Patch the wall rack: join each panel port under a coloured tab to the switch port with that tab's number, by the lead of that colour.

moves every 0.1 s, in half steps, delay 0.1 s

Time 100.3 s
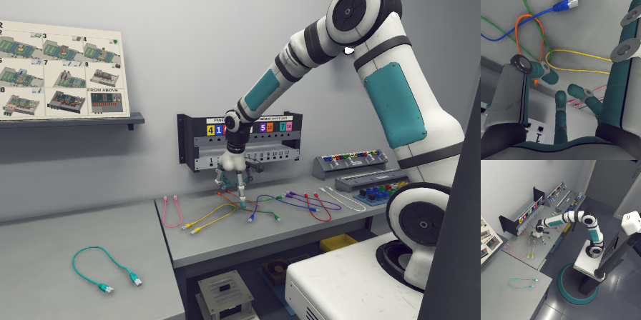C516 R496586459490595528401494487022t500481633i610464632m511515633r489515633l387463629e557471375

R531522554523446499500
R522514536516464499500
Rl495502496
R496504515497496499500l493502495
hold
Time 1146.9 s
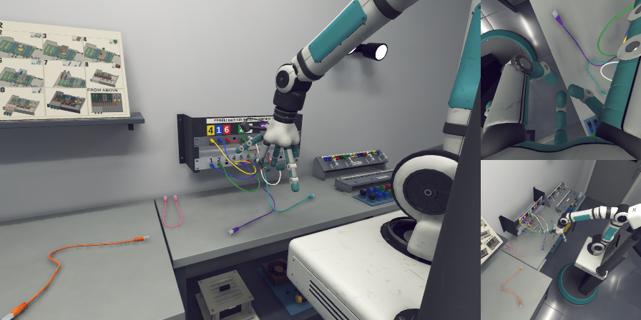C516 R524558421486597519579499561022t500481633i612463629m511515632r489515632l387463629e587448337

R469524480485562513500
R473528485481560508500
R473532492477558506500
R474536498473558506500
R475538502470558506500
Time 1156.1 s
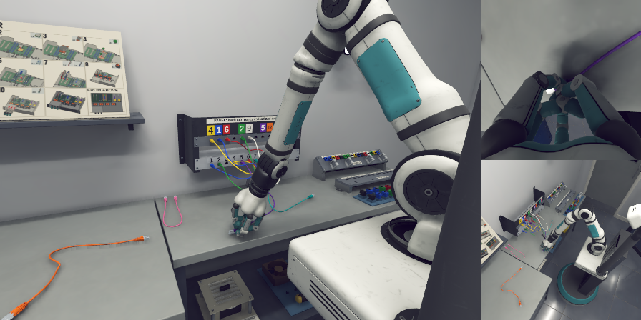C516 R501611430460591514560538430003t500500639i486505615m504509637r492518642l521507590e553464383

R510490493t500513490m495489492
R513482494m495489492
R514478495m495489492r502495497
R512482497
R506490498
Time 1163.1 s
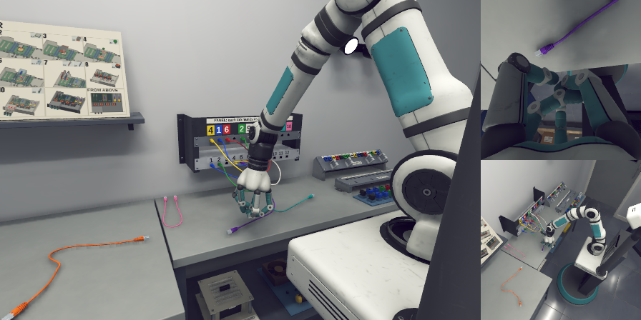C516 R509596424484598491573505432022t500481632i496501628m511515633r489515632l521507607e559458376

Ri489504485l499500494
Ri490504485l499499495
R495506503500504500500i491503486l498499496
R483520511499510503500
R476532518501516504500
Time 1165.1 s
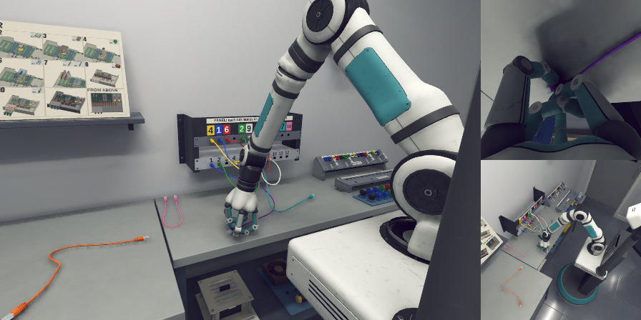C516 R499614430479597494560508420022t500481633i486504615m511515632r489515632l521507590e548469387

hold
Rt500513505m495493501r505493501
Rt500518498
Rt500522489m495493501r505493501
Rt500525481m495493500r505493500
Rt500524480m494492498r504492500
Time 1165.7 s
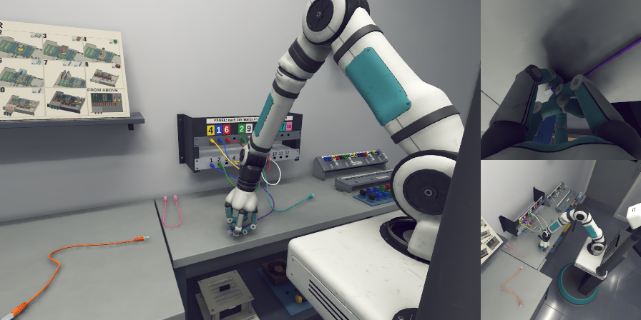C516 R499613430478597494560508420008t500493635i486504615m507510635r491514637l521507590e548469387

Rt500524480r502490500
Rt500524479m494490495r501487498
R505506497t500524479m494489493
Rt500524479m494488493r501489497
Rt500524479
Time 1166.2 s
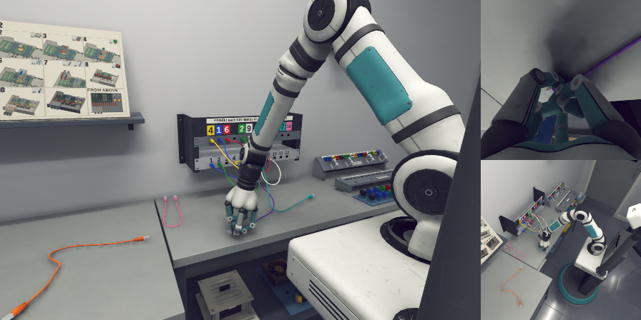C516 R499612430478597494560508420007t500497638i486504615m506512639r492516640l521507590e549468387

hold
Rt500524476
Rt500519485
R504506495500498500500m497489495r501493498
R506502494
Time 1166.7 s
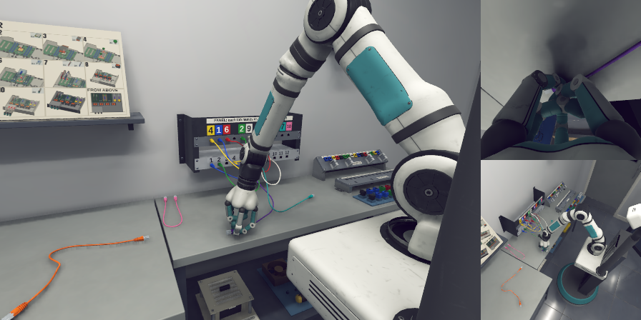C516 R499612430478597494560509420006t500499638i486504615m505514639r492516640l521507590e549468387

R506496494m498488494
R508490494r501492497
R508484497m497487493
R507480500
R507482503
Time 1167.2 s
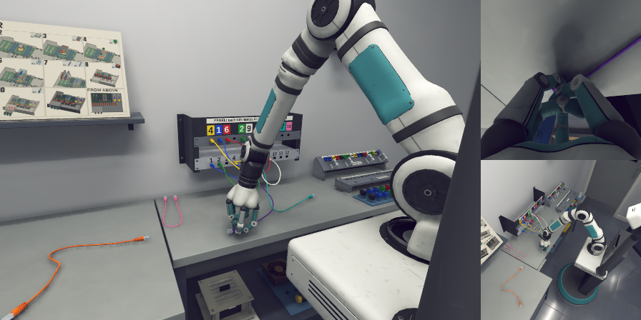C516 R500611429479597494560508421008t500500639i486504615m505515640r493518642l521507590e550467386

R506484501
R504488499
hold
hold
hold
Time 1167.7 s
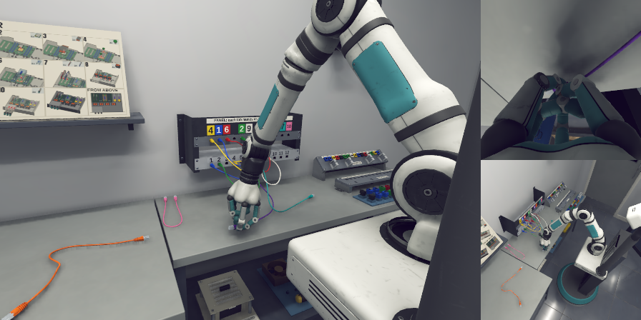C516 R501607430479597494560508421009t500501639i486504615m505516641r493518642l521507590e552465384

R503470498502498499500
R507442496
R507428493504496499500
R508428494506494498500
R511426495509482496500
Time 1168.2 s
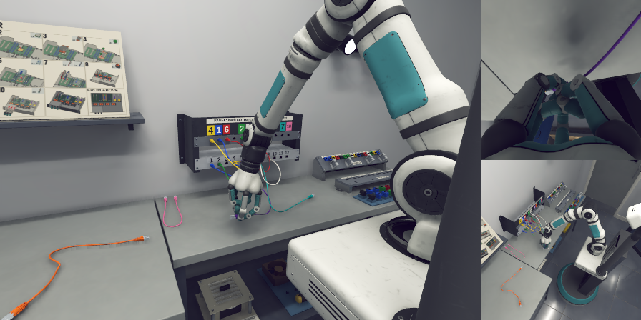C516 R502596429479598496562510422009t500501639i486504615m505516641r493518642l521507590e556460378

R519424497514468495500
R527430496518454495500
R532440498523446494500
R530448499523442494500
R530450499522442493500
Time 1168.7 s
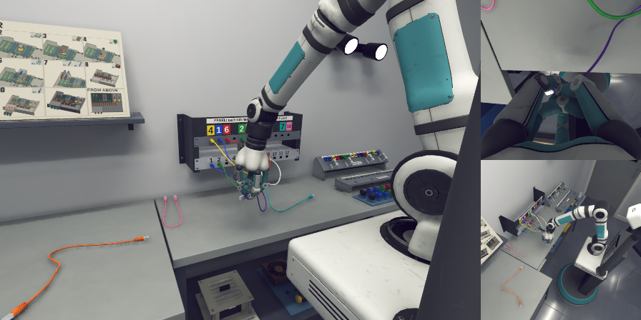C516 R507578428483598505586517453009t500501639i486504615m505516641r493518642l521507590e566453364

R532450500522442490500
R534450501521442488500
R534454504521440488500
R536460507519440489500
R538466513515440490500
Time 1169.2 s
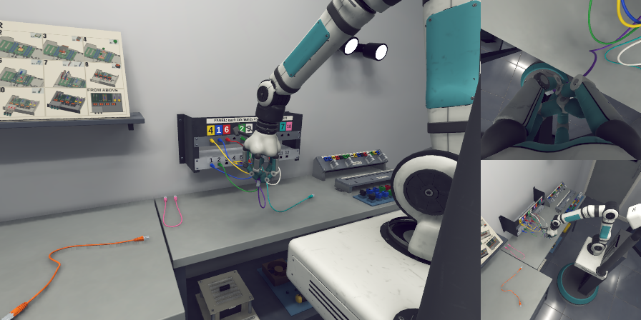C516 R515566429486598517599513509010t500502639i486504615m505516641r493519642l521507590e575449352

R538470517513440487500
R541474521512440485500
R539474522512438485500
R541476521512438485500
R540476519512438485500
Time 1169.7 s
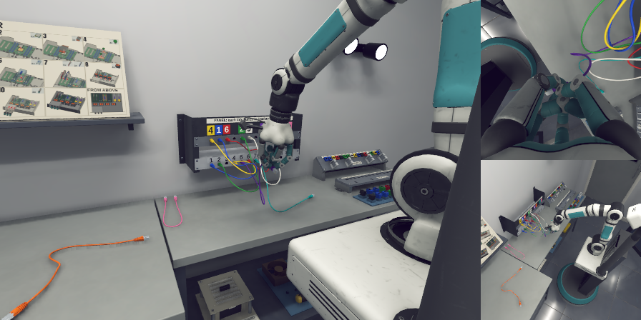C516 R525558435487597521579497561009t500501639i486504615m505516641r493518642l521507590e581448347

R540476519510440483500
R541474521510440483500
R539476522509438484500
R537476523509438484500
R536478524509440482500
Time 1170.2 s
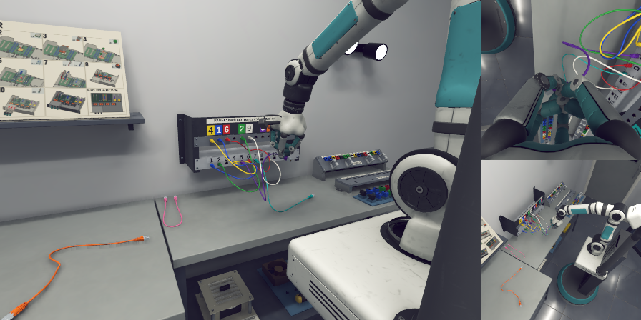C516 R535552440489597523532482593009t500502639i486504615m505516641r493518642l521507590e583448343

R532482526509440482500
R527486530508438483500
R522490533508438483500
R521492534508440483500
R521490534508440483500
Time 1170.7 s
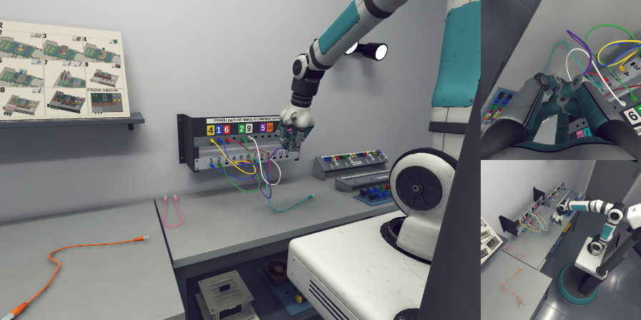C516 R543548448490596525475474593009t500501639i486504615m505516641r493518642l521507590e582448345

R522490533508438483500
R522490533507438481500
R521492531507440481500
R520492533508440483500
R518492534509438484500
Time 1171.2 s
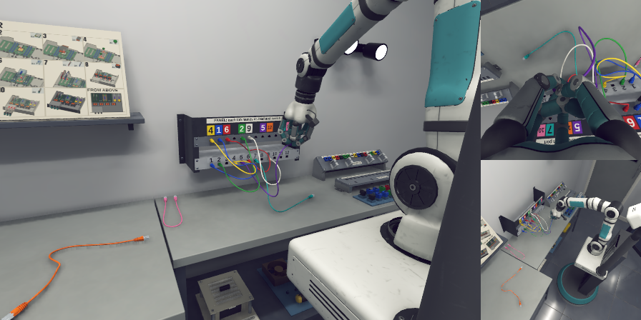C516 R548546458492596526425477563009t500501639i486504615m505516641r493518642l521507590e581449350

R515494536509440489500
R507498539512442499500
R500502539511444512500
R494504538510448522500
R490508538507452529500
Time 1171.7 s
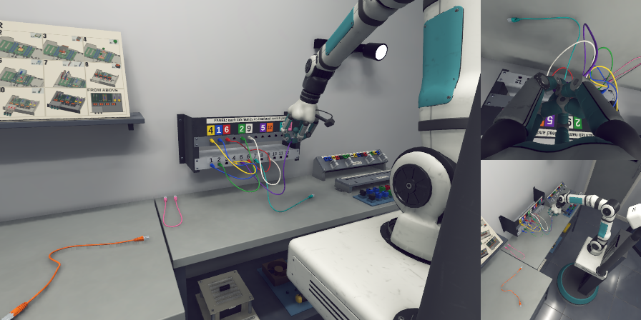C516 R549546468478594527404474513010t500502639i486504615m505516641r493518642l521507590e580449357

R485510539505454533500
R482512541503452539500
R480514545500452543500
R479514548499454544500
R477512545499464542500
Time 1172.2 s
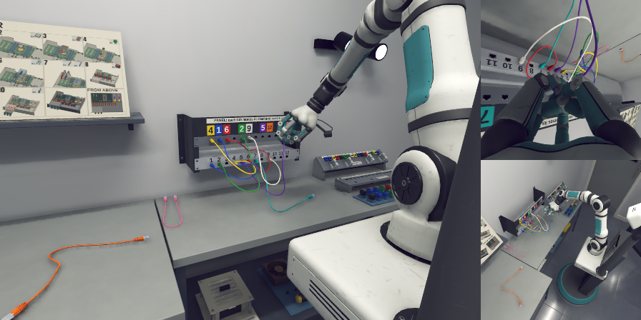C516 R543549478443581513419447477009t500501639i486504615m505516641r493518642l521507590e582455377

R478512539501476538500
R478510532505488535500
R480508528505498533500
R482506527506504527500
R482508527508504526500
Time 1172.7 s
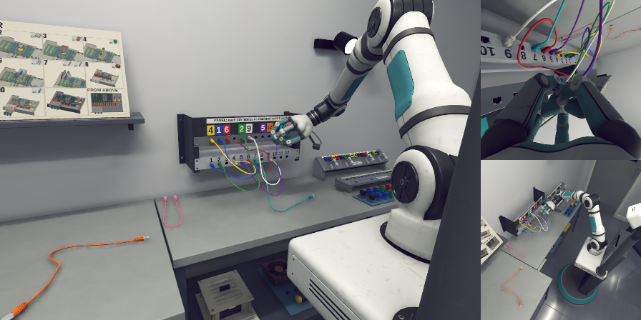C516 R536551489417555501449423462009t500501639i486504615m505516641r493518642l521507590e585467397

R484506523507502522500
R488504518504502517500
R490500514
R493500512
R496498508501500502500
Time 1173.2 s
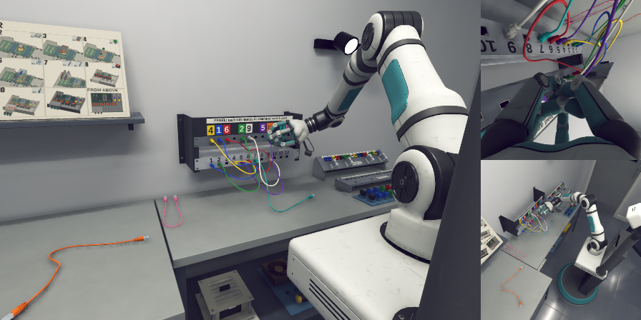C516 R532553495410543505459418460009t500501639i486504615m505516641r493518642l521507590e585473404

hold
hold
hold
hold
hold
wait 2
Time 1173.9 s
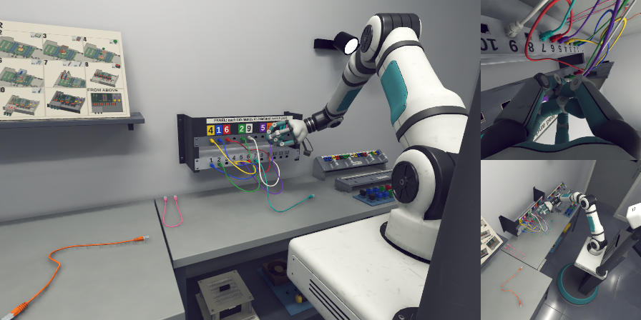C516 R531553496409542505460418460009t500501639i486504615m505516641r493518642l521507590e585474405

R499498496
hold
hold
hold
R499498498
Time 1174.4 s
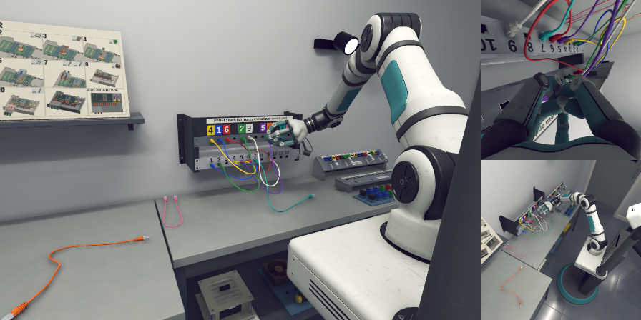C516 R531553495409542505460418460010t500502639i486504615m505516641r493519642l521507590e585474405

B500499500
R496498498 B500498500
R495498496 B499497500
R495498496 B499497500
R494496494 B499496500
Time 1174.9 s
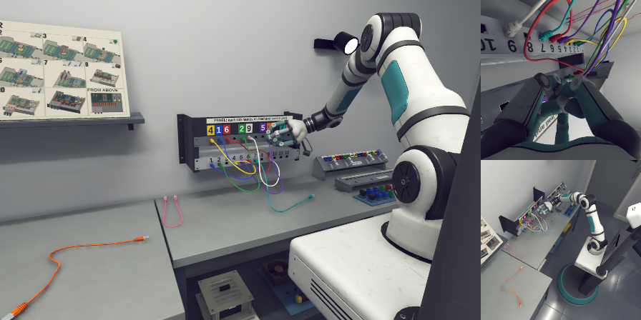C516 R531553495409542505460418460009t500501639i486504615m505516641r493518642l521507590e586473405

R489498495 B499495500
R488498496 B499493500
R489498495 B499493500
R487498495 B499492500
R483498492 B499492500
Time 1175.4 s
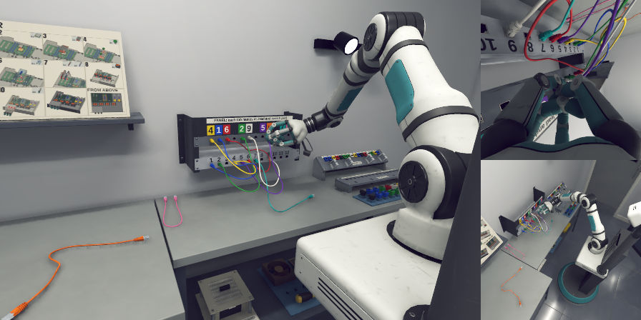C516 R531553495409542505460418460009t500502639i486504615m505516641r493518642l521507590e587473405

R481496493 B498491500
R481498493 B498490500
R480498492 B498489500
R480498492 B498488500
R477498491 B498487500
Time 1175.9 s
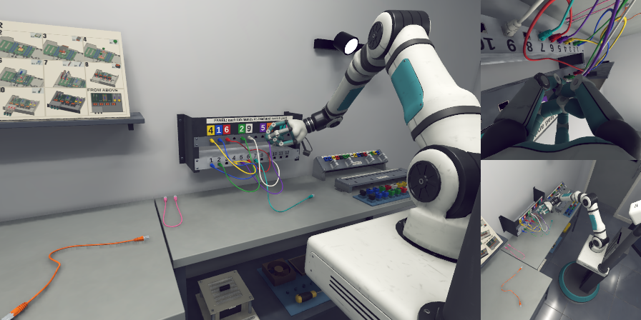C516 R531552495409542505460418460009t500501639i486504615m505516641r493518642l521507590e590472406

R476498490 B498487500
R474498491 B498487500
R473498492 B498486500
R472498490 B497485500
R474498491 B497485500
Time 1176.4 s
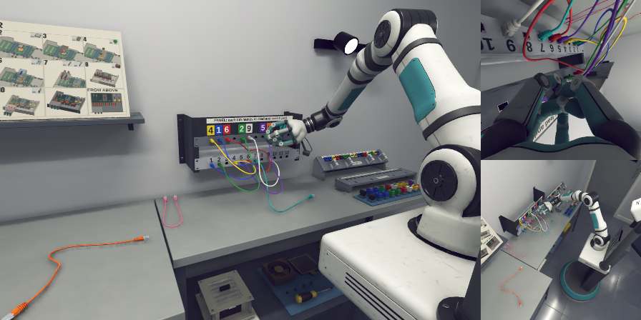C516 R530553495409542505460418460009t500501639i486504615m505516641r493518642l521507590e594471406

R473496489 B497485500
R469496490 B497484500
R467498491 B497484500
R469498490 B498483500
R469498490 B498483499
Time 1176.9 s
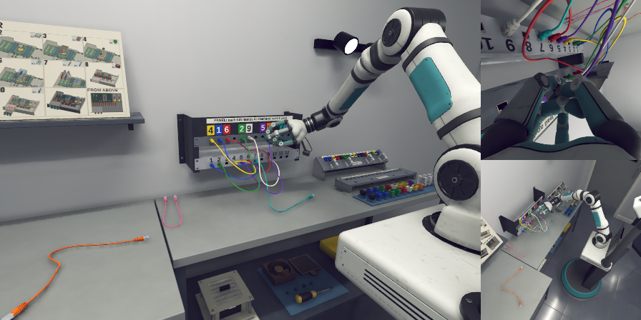C516 R530552495409542505460418460009t500502639i486504615m505516641r493519642l521507590e599470407

R469500490 B497483500
R469500490 B497483500
R468496488 B497483500
R468496488 B497483500
R469498490 B497483500
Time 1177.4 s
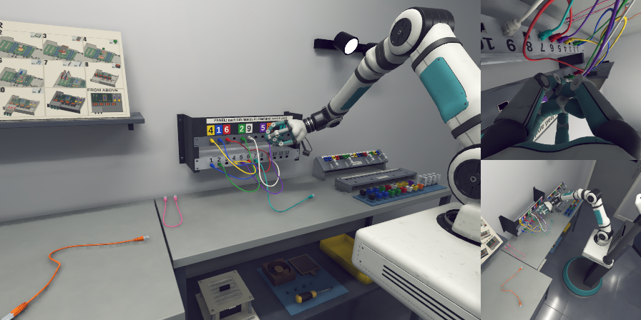C516 R530552495409542505460418460009t500501639i486504615m505516641r493518642l521507590e604470409

R466498489 B497482500
R467498491 B497482500
R469498490 B497483500
R469498490 B497483500
R469498490 B497483500
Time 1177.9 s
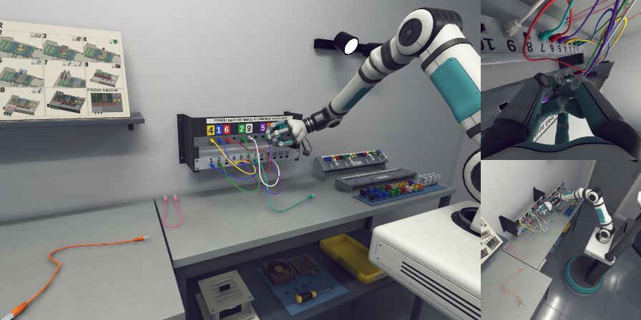C516 R530553495409542505460418460009t500501639i486504615m505516641r493518642l521507590e610470410

R469498490 B497483500
R472498490 B497484500
R471498489 B497484500
R472496490 B497484500
R473496492 B497485499
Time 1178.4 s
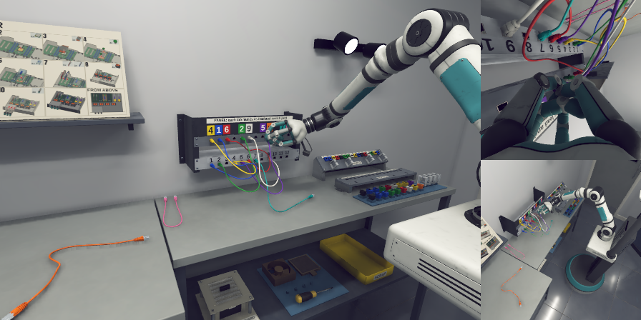C516 R530553495409542505460418460009t500502639i486504615m505516641r493519642l521507590e615470411

R473498492 B498486499
R474498491 B498486500
R474498491 B498486501
R477498491 B497487500
R480498492 B498487500
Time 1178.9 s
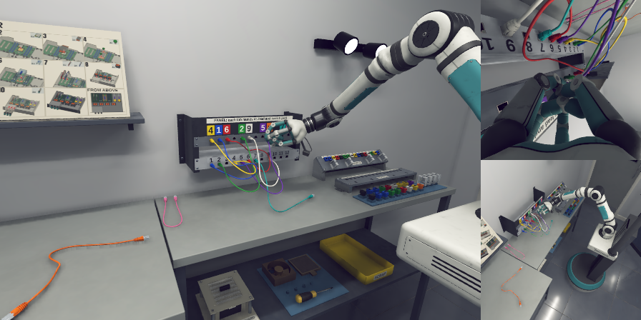C516 R530553495409542505460418460009t500501639i486504615m505516641r493518642l521507590e619470413

R480498492 B498488500
R479498495 B498489500
R481498493 B498490500
R483496492 B498490500
R486496493 B498491500
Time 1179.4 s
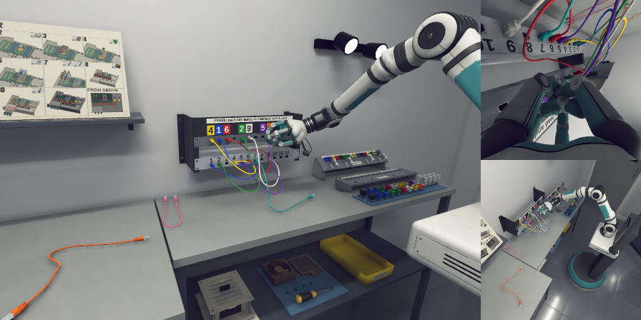C516 R530553495409542505460418460009t500502639i486504615m505516641r493518642l521507590e623471414

R487498495 B499492500
R489498495 B499493500
R491498497 B499493500
R492496496 B499494500
R492496496 B499495500
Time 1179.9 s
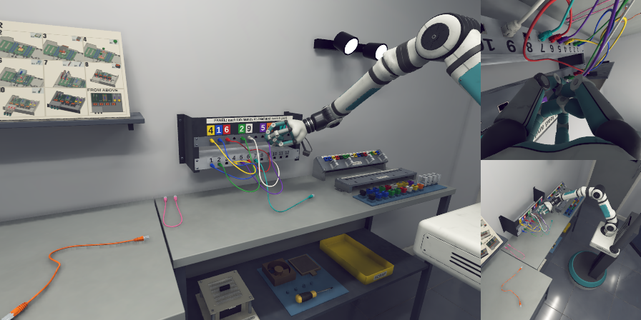C516 R530553495409542505460418460009t500501639i486504615m505516641r493518642l521507590e625471415

R495498496 B499496500
R498498497 B500497500
R499498498
B500499500
hold
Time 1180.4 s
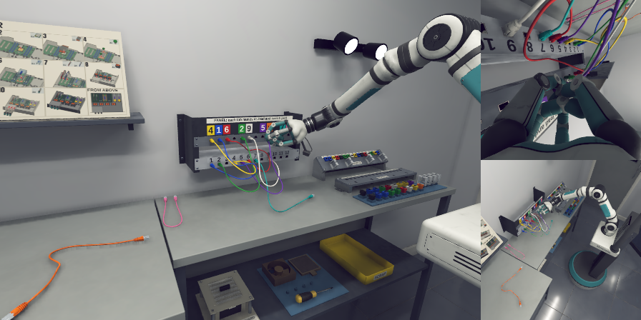C516 R530553495409542505460418460009t500501639i486504615m505516641r493518642l521507590e626471415

R503496498
hold
hold
R500500500499496513500
R499500503497490524500
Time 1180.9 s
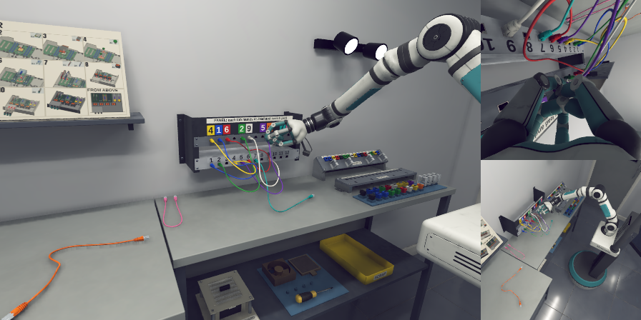C516 R530553495409542505460418460010t500502639i486504615m505516641r493519642l521507590e626472415

R501502504496488529500
R498500504495490532500
R498500501495490532500
R498500501499490530500
R501500502499494520500
